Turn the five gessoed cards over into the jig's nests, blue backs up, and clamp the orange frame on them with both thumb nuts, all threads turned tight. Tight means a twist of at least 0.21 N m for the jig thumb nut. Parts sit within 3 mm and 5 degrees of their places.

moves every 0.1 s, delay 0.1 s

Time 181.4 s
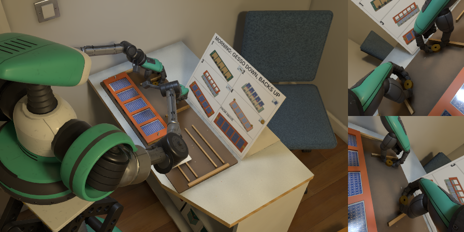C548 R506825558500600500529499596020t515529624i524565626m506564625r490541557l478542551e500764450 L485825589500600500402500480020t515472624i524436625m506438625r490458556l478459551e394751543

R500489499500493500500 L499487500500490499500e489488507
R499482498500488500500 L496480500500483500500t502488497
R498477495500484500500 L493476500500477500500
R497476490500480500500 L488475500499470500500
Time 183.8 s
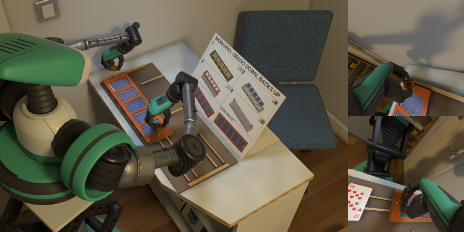C548 R491810516500600500402500478020t515529624i524565626m506564625r490543556l478542551e513757443 L441810597500600500598500482020t515472624i524436625m506438625r490457556l478458551e397747544

hold
L500499500500500500500
hold
hold
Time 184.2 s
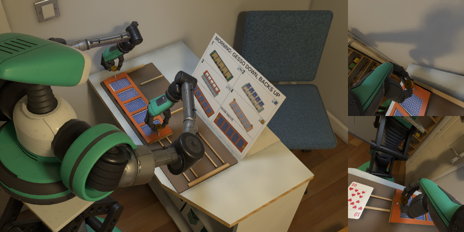C548 R491810516500600499403500475020t515529624i524565626m506564625r490543556l478542551e512757444 L441810597500600500599500488020t515472624i524436625m506438625r490457556l478458551e399747544

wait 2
R500500500 L500501499
R500503501500500501500 L500502498
R500505501 L501504498499500501500
R499506501499500501500 L501505498
R499506501499500501500 L502505498499500501500
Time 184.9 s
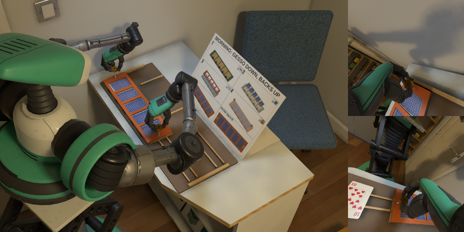C548 R491811516499600499403499475020t515529624i524565626m506564625r490543556l478542551e511757445 L441811597500600500599500487020t515472624i524436625m506438625r490457556l478458551e399747544

R499505501499500501500 L501504498499500501500
R500504501499500501500 L501503498t500488497i498508498
R500504501 L501503498
R500505501 L500505499
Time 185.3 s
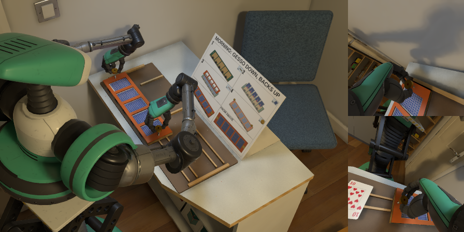C548 R491814516497600498403497475020t515529624i524565626m506564625r490543556l478542551e510758446 L441813596498600498599501487020t515472624i524436625m506438625r490457556l478458551e402747543

R500505500 L500505500
R500504500 L500505500
R500503500 L500503499
R500503500 L499503499
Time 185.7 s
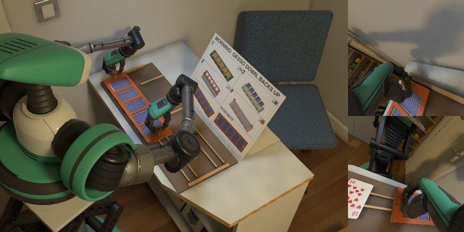C548 R491816517497600497403497475020t515529624i524565626m506564625r490543556l478542551e509758447 L442815596499600498599501487020t514472624i523436625m506438625r490457556l478458551e403748542

R500503499 L499502500
R500503499 L499503500
R500502500 L500503500
R500503500 L500503500
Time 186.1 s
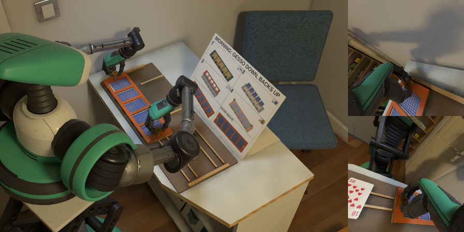C548 R491817517497600497403497475020t515529624i524565626m506564625r490543556l478542551e509759447 L441817595498600498599501488020t514472624i523436625m506438625r490457556l478458551e403749542

R500503500 L501503500
R500504500 L500504499
R500503500 L500503499
Rt501512497i498491497
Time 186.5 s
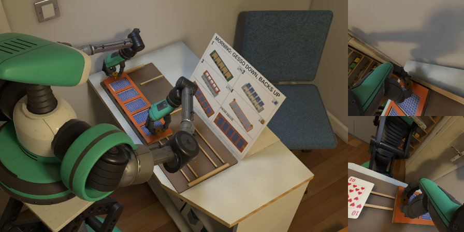C548 R491819517497600497403497475020t515529624i524565626m506564625r490543556l478542551e508759447 L441818596498600498599501488020t514472624i523436625m506438625r490457556l478458551e404749541

L501500500
hold
hold
R500499500500512500500 L500499499500512500500
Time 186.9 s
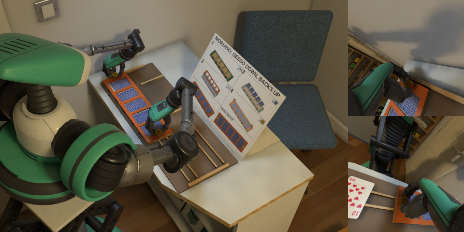C548 R491819517497600497403497475020t515529624i523565625m506564625r490543556l478542551e508759447 L441819595498600498599501488020t514472624i523436625m506438626r490457556l478458551e404749541

R500499500500525500500e513507475 L500500499500525500500
R500500499500540500500 L500500499500540500500
R499500499501549501500 L500499499500549500500e451494513
R499500499501554501500 L500499499500554500500
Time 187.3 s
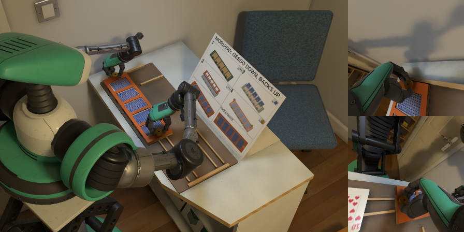C548 R491819517497600498400498505020t515529624i523565625m506563625r490543556l478542551e512762439 L441819596498600499591501459020t514472624i523436626m506437626r490457556l478458551e394750544

R499499499501555501500 L500499498499555500500
R499499499500555501500 L500499498499555500500
R498500499501555501500 L501499498500555499500t500490497m501506497e451484502
R498499499501555501500 L501499498500555499500
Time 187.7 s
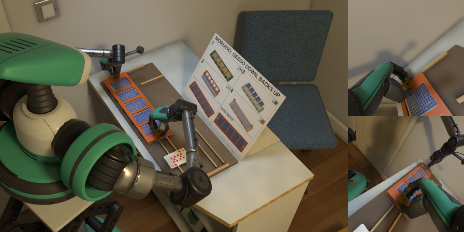C548 R491819516497600500424497565020t514528624i523564625m506563625r490543556l478542551e517767418 L441819596497600500547501412020t515471624i523435626m506437626r490457556l478458551e373746547

R497499500501554501500 L501499498500554499500
R497499501500553500500 L502499498499553499500
R497499502500552500500t504514497i499494499m501496499 L502499498499552498500e474484496
R498499502501547500500 L502499498499546498500
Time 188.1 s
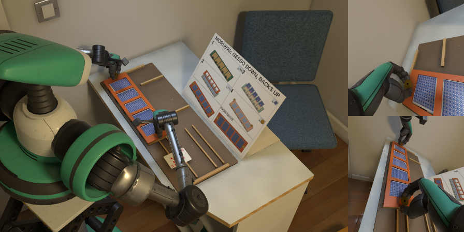C548 R491819516497600503497497600020t512527624i523563625m506563625r490543556l478542551e513774408 L441819596497600502465501406020t514471624i523435626m507436626r490457556l478458551e357740546

R498499502501539499500 L501498498500538498500
R499499501500533499500t507516496i500496498 L502498498500533499500t503490498
R498499502499531500500 L502498499500531499500
R498499502499531500500 L502498500499530499500t505489497m499507497
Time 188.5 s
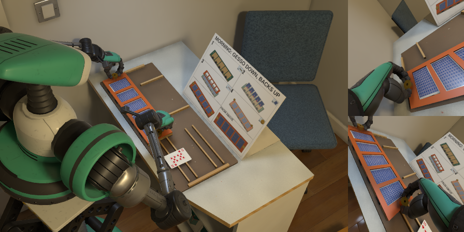C548 R491819516499600505551496586021t511527625i523562625m507563625r490543556l478542551e501783410 L441819596498600503420500439020t512472624i523436625m507436625r490457556l478458551e352736545

R498499502500527499500 L502498500499526499500
R498499502500517499500e488504514 L503498500500516498500
Rt508515496
L503498499499501499500e502496501
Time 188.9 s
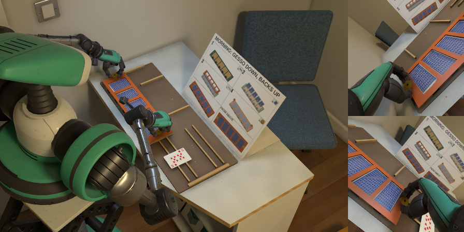C548 R491819516501600505578496563020t512528624i523562625m507564625r490543556l478542551e493786416 L441819596500600503405501470020t514473624i523437625m506438625r490457556l478458551e354737546

Ri499495499m499494497 L503498499499500500500e504498502
Le502498501
Lt504486497i500505499m500504499
hold
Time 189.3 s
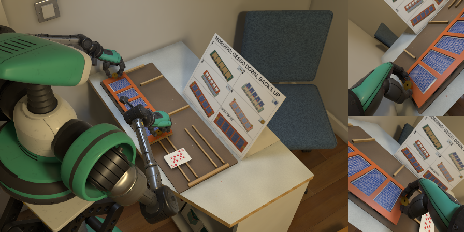C548 R491819516501600504578496562020t514528624i523563625m506563625r490543556l478542551e493786417 L441819596500600503404501471020t514473624i523437625m506438625r490457556l478458551e354736546

Rt506513497i499495499m500495498 Lt503488497
R498499501499502500500t503506499i500498499m500498499 L502498499499503500500t501495499i499502499m500502499
R497499501499506500500t500499500i500500499m500501500 L502499499499506500500t500501500i499500500m500500499
R498500501499498500500t500499500i500501500 L502499499499498500500t500501500i500499500m500499500
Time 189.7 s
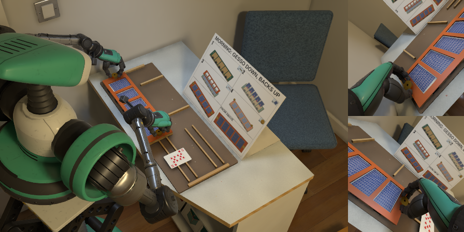C548 R491819516502600504580496560021t514527625i523563625m506564625r490543556l478542551e493786417 L441819596500600502403501474021t514474624i523437625m506438625r490457556l478458551e354736546

R498500501499484500500t500498500i500502501m500501500 L501499499500484500500t500501500i500498500m500498500
R500501500499473500500t500498500i500503501m500501500 L500499498499473500500t501501500i500497500m500498500
R500500499499470500500t500496500i500504500m500503500 L501499498499470500500t501503500i500496500m500496500
R501500499499469500500m500503500 L501499499499469500500
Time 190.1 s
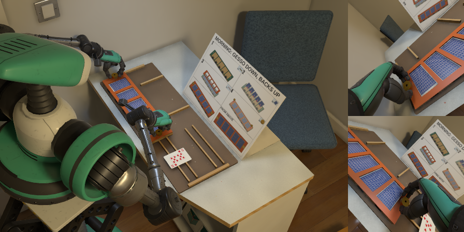C548 R490819517501600504568497573026t514525625i523565626m506567625r490543556l478542551e496785415 L441819596500600502409500458025t514476624i523435625m506435625r490457556l478458551e354734546

R500500500499468501500t501498500i500503500r500498504l500499503 L500499500500468500500t500501500m500498499
R500501500499462501500t501500500r500499503e530479490 L500500501500462500500m500500499
R500501500499454500500m500501500r500498506l501498506 L500500501500454500500
R502501500499448500500i500501500r500500504 L501499501500447500500m500502500
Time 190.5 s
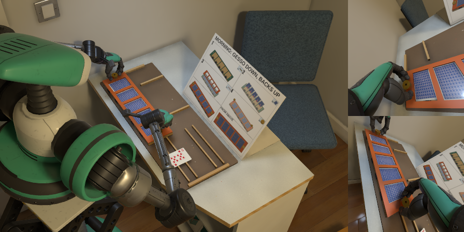C548 R490819517499600502521498598032t514522625i523569625m506569625r490542559l478541554e506779410 L441819595499600501444500417031t514478624i523432625m506431625r490457556l478458551e354735546

R502501500499445501500r500500504l500500503 L501499500500444500500m500502500
R502500501499444501500r500500502l500500502 L501500500499443501500m500503500
R501499501500443500500r500500502l500500502 L500501500499443501500
R500499501500443500500t501501500 L501501500499443501500e551514501
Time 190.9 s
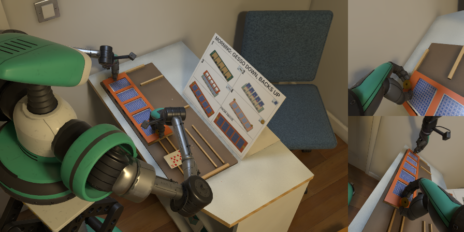C548 R490820517499600499448500586033t515522625i523570625m506570625r490541564l478540558e517768414 L442818595500600500516500401031t514478624i523432625m506431625r490457556l478458551e365741547

R499499500500442500500r500499501 L501500500499443501500m500504499
R499499500500442501500r500499501 L502499500499442501500
R499499500500442500500t499502499 L501500499499443501500
R499499500499449500500 L501500498499450500500
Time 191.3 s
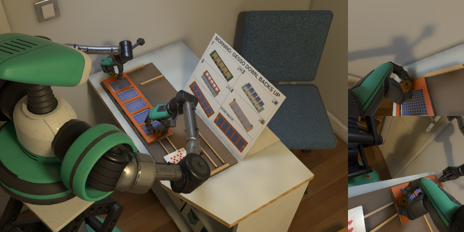C548 R490819517499600500403499524033t516522625i523570625m506570625r490540565l478539559e516764430 L442819596501600500581499442031t514478624i523432625m506432625r490457556l478458551e384747547

R500499499499459500500t499502499 L501500498499460500500
R500499499499474500500t500501500 L501500497499474500500m500504498
Lm500505498
R500499499t500500501
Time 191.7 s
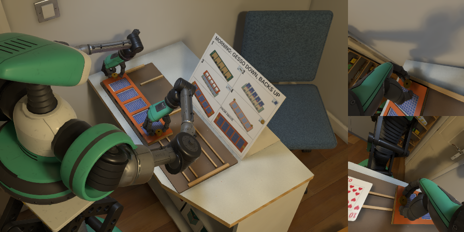C548 R490819517499600500403499475031t515524624i523570625m506570625r490540565l478539559e510759445 L442819596500600500599500487030t514478624i523432626m506432625r490457556l478458551e401749542

hold
hold
R501500499500499500500t500505500i500496500m500496500r500500501 L500501499500500500500t501496500i501501500m500501500r500503510l501503509
R502500498t500507500i500495500m500495500 L499501498t501494500m500499500
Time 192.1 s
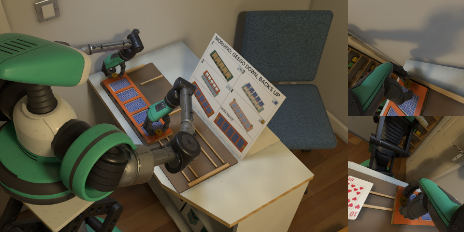C548 R490819517500600499403500475031t515523625i523570625m506570625r490540565l478539559e510759446 L442819595500600500599500487030t514477624i523431626m506433625r490457556l478459551e402749542

R502500498t500502500i500495500m500495500 Le500497501
Ri500495500m501495500 Lt500495500
R500500499i500497500m501495500 Lt500496500r500500501
R500500499501502499500i500500499m500495500 L500501499499502500500t500496500
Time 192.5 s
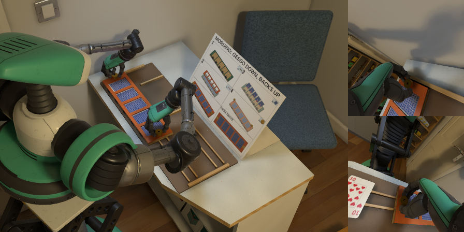C548 R491819516500600499403499474024t514526625i524565626m506564626r490540566l478539559e510758446 L441819595500600500599500487024t515471624i524432626m506432625r490460565l479461559e401748542

R501500500501512499500t501507498i500498499m500499499r500500499 L500500500500512500500t500499499i499503499
R501500500500524500500t501512497i500495499m499498498r500500498l501500499 L500500500500524500500t500495498i499505499m500502499r500499498l500499498
R501500499500539500500t502515496i499493498m500496497r500500497l501500497 L499500500500538500500t500492498i499506499m500504499r500500497l501500497
R500500499500549500500i499492498m500493497r500500497 L499500499500549500500t500492498r500500497l501500497
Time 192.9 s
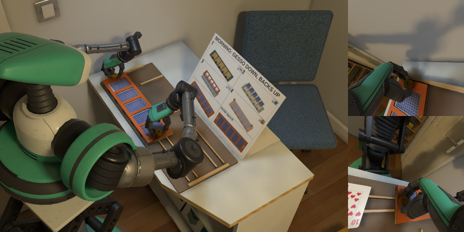C548 R491819516500600499400500496021t514528624i524564625m506563625r490540565l479539559e512760442 L441819595500600500594500466022t516470624i524433625m506432624r490460565l479461558e396748544

R500500498501554500500r500500497l500500497e516513448 L499499499500554500500r500500497l501500497e448489511
R499499499501556500500r500500497 L500500499500555500500t500491498r500500497
R499500498501556500500t504513497r500500497l500501498 L500500499500555499500t500490497i500506498m500503499r500500497l500500498
R499500498501556501500 L500500499500555499500t501489497m500504499r500500497l500500498
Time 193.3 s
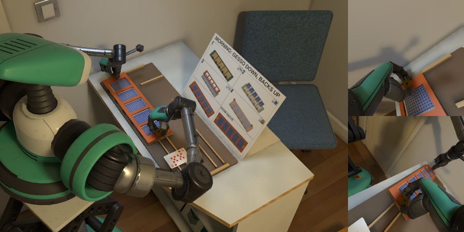C548 R491820516501600499424501565020t513528624i524563625m507563625r490540561l479540555e517765423 L441819595499600500546500411021t515469624i524433625m506433625r490460561l479461555e377745548

R499500499501555501500m499494498r500501497l500501498 L500499499500555499500l500500498e456483498
R499499499501555500500 L500499500500555499500i499506499r500499498l500499498
R499499500500556500500 L501499500500556499500r500499498
R499499500500555500500i498493498r500501498l500501498 L501500499499554499500e477485496
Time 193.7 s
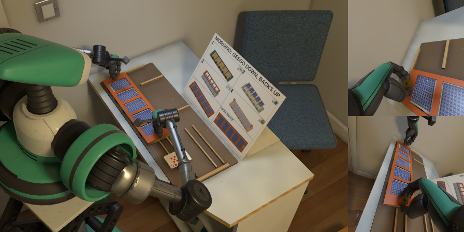C548 R491820516500600499479501598020t514528624i525563625m506563625r490541558l478541553e516770411 L441819595499600500481500402020t515469624i524433625m506433625r490460558l479461553e360739547

R500499501501547499500 L501499500500546499500
R500499501501538499500 L501499500500537498500m500505498r499499499l500499499
R500499501500532499500t504514496r499501499 L501500500500532499500
R500499501500531499500 L501499501500530499500t503491498i499505499r500499499l500499499
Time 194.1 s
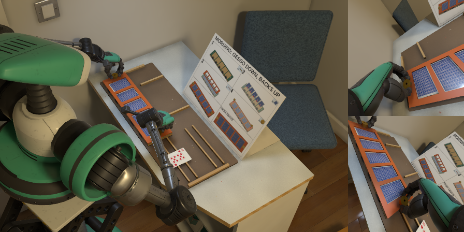C548 R491820516499600500548500588020t514527624i524563625m506562625r490542556l478542551e506779412 L441819595500600499422499437020t514469624i524434625m505433625r490459557l479459551e353735546

R500499501500531499500 L501499501500530499500t503490497r500498499
R500499501500526499500 L502499500500525499500t503489497
L502499499500515499500t501493498i499503499m501502500
R499499501499505500500 Lt501491498i499504499
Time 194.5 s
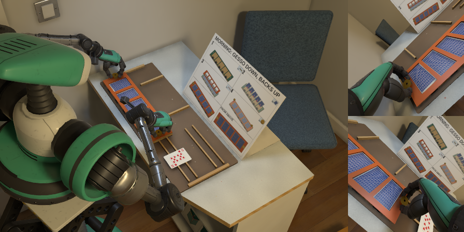C548 R491820515500600500577500564020t514528624i524563625m506562625r490542556l478542551e498784417 L441819596500600500405500469020t515469624i524434626m505434624r490457556l478459551e355735546

Lt501490497m500504499
Lt502488496i500505498
R499499501500500499500t504511497i499495498m500496498r500501500 L501499499500501500500t502491498i500504499
R499499501500503499500t501504499i500498499m500498499 L500499499500504500500t501497500i500501500m500501500
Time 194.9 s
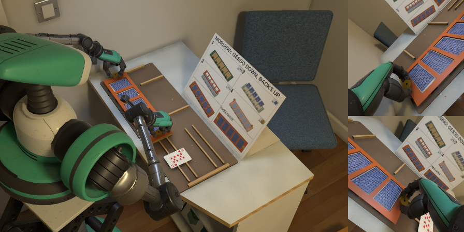C548 R491820516500600500578500562020t514528624i524563625m506562625r490542556l478542551e496784419 L441819596500600500404500471020t515469624i524434625m505433625r490457556l478459551e355736546

R499499501500505500500t500499500i500501500m500501500r500499500 L501499499500505500500t500501500i499499500m501499500
R499499501500495500500t500499500i500501500m500501500r500499500 L500500499500495501500t500501500i499498500m501498500
R500499501500482500500t501499500i500502500m500502500 L499500498500482501500t500501500i500498500m500498500e496489501
R501499500500473500500t501498500i500503500m500502500 L498500498500473500500t500502500i500497500m500497500
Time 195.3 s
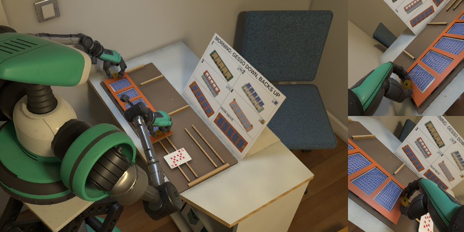C548 R491820516500600500576500564024t513525624i524564625m506564625r490542556l478542551e496784419 L441819596500600500405500469025t515472624i523433625m506431625r490457556l478459551e355736546

R501499500500471500500t501496500i500505500m500505500r500500501l500500501 L499499498500471500500t500503500i500497500m500497500
R501499500500470500500m500505500r500500503l500498504 L500500499500471500500
R500500501500470500500t501499500i500503500r500499504l500499503 L500500500500470500500m500499500
R500500501500464500500t501501500r500499507l501498505e526480490 L499500500500464500500
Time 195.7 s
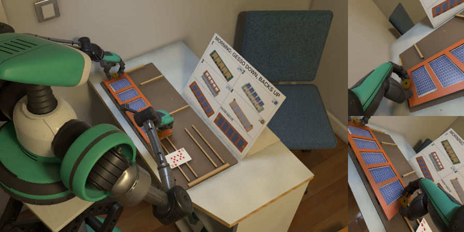C548 R491819516500600500545500589032t514522624i524569625m506569625r490542558l478541553e504781413 L441819595500600500424500435031t514474624i523429625m506428625r490457556l478459551e354733546

R500500501499456500500r500499505l500500503 L499500500500456500500
R502499500499450500500r500499504l500500503 L500499500500450501500
R501500500500446501500r500500502 L500500500500446501500m500501500
R501500501500444501500r500500502 L500500500500443501500i500502500m500503500
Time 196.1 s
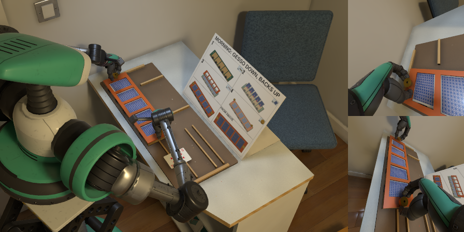C548 R491820516501600499486501599032t515523624i524570625m506570625r490540565l478540558e514772411 L441819595500600500475500403031t515475624i523428626m506428625r490457556l478459551e357736547

R501499501500443501500l501500501 L500501500500442501500
R500499501500442501500 L500500499500443501500e550513502
R499499501500442501500 L500500499500443501500
R499499501500442501500l500499501 L501499500500443501500t500501500r500501501l500500501
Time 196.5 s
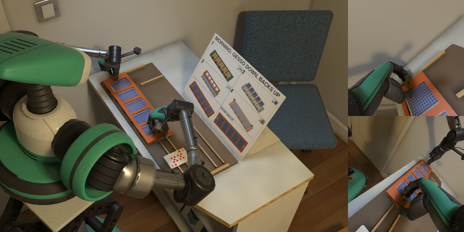C548 R491820517501600500420501560032t515523624i524570625m506570625r490540566l479540559e519764420 L441819595501600501551500414029t515475624i523430626m506431625r490457556l478459551e373743548

R499499500499443501500 L501501499499443501500t500502500m500499500r500502504l500501503
R499499500499449501500 L501500500499449501500r500501503l501503504
R499499499499458500500 L500500499499458500500r500501506l501502505
R499499499499472500500 L500500499500473500500
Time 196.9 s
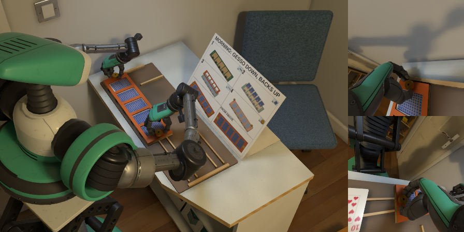C548 R491820517500600501400500492032t515523624i524570625m506570625r490540566l478539559e513760439 L441819595500600500596500471031t514476624i523430625m506430625r490458559l479461554e393747545

L500500499500488500500
Lr500500502l500500502
R500499499 L500499499r500500502
Ll500500502
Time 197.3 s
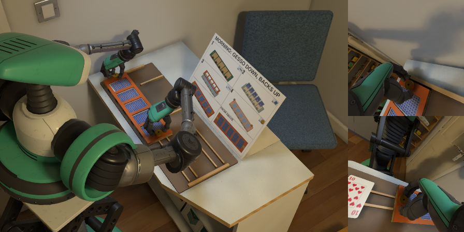C548 R491819517500600500403500475032t515523624i524570625m506570625r490540566l478539559e510758446 L441819595500600500599500487031t514477624i523430625m506430625r490459564l479461558e401748542

Lr500500502
Rt500503500i500498500m501497500 Lt501496500i500504500m500503500r500501501
R500500498500499500500t500505500i500496500m501495500 L501500501t501495500i500505500m500505500
R500500497 L502500502t500495500i500505500m500505500
R500500497t500504500i500496500m500495500 L502499502t500501500i500506500m500505500
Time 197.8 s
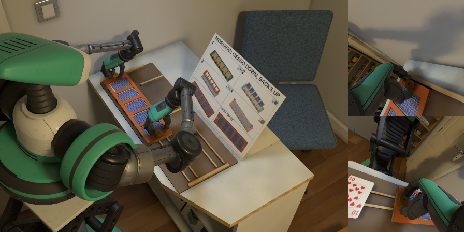C548 R491819517500600500403500475027t515526624i524568625m507567625r490540566l478539559e510757446 L441819595500600500599500487026t515474625i523433626m506432625r490460566l478461559e401748542

Rt500499500i500496500m500495500 Li500501500m500505500
Rt500499500i500496500m499500500 Lm500505500
R500500500500503500500t500504499i499500500m500499499 L501500500500502500500t501496499i500504499m500501499
R501500500500513500500t501510498i499499499m500497498r500500498l501500499 L501500500500512500500t501491498i500507498m500502498r500500499l501500499e487497506
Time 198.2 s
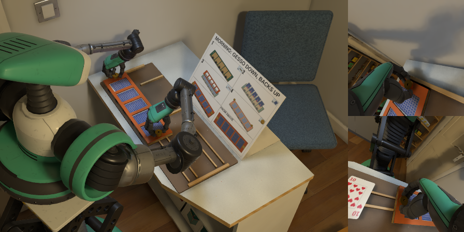C548 R490819516500600500403500474023t515526625i524565625m506564626r490540566l478539559e510758445 L441819595500600500599500487024t515475625i524435626m506437626r490460566l478461559e402748542

R501500499500526500500t501511497i499498499m500495498r500500497l501500497 L501500500500526500500t501487497i499508498m500504497r500500497l501500497
R500500499501540500500t502509498i500496499r500500497 L500500500500540500500i499508498m500506498
R500500499501550500500t502509498r500500497l501500497 L499500499500550500500t500492499i499507499m500504499r500500497l501500497
R499500499501555500500t502510498i499495499m500494498r500500497e515511449 L499499499500554500500r500500497e448488510
